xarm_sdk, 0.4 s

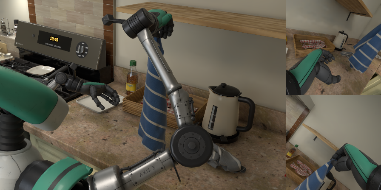R 538 -137 1405, 65 13 -75, 73 15 66, 0, tips 12 49 121, 18 55 126, 3 53 125, -12 48 122, -28 50 109. L 566 78 1084, -18 -83 -53, -96 26 -9, 60, tips 15 -9 124, 21 -84 125, 4 -84 125, -13 -84 122, -27 -87 109. Base. Camera -308 -611 1638, 78 47 -42, 54 -84 4
right.set_servo_cartesian([538.3, -136.7, 1405.1, 138.4, 0.2, 101.5])
right.set_gripper_position(0)
right.move_thumb(12.4, 49.2, 120.7)
right.move_index(17.8, 54.6, 125.5)
right.move_middle(2.5, 52.9, 124.7)
right.move_ring(-12.3, 47.8, 122.0)
right.move_little(-27.6, 49.8, 109.3)
left.set_servo_cartesian([565.7, 78.1, 1083.6, -170.4, -57.8, -113.3])
left.set_gripper_position(530)
left.move_thumb(14.6, -9.5, 124.5)
left.move_index(21.1, -84.3, 125.4)
left.move_middle(3.7, -84.4, 125.1)
left.move_ring(-12.8, -84.3, 121.9)
left.move_little(-27.0, -87.2, 109.3)
base.move(0.0, 0.0, 0.0)

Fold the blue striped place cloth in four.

right.set_servo_cartesian([524.0, -136.4, 1407.0, 138.4, -0.2, 104.6])
right.move_thumb(18.2, 69.3, 109.8)
right.move_index(19.5, 36.6, 117.5)
right.move_middle(4.3, 44.6, 120.8)
right.move_ring(-12.3, 47.7, 122.0)
right.move_little(-27.5, 49.7, 109.3)
left.set_servo_cartesian([570.8, 53.4, 1079.8, -181.1, -67.2, -104.9])
left.move_thumb(14.7, -9.9, 124.5)
left.move_index(21.1, -84.4, 125.4)
left.move_middle(3.8, -83.8, 125.2)
left.move_ring(-12.8, -84.5, 121.9)
left.move_little(-27.0, -87.1, 109.3)
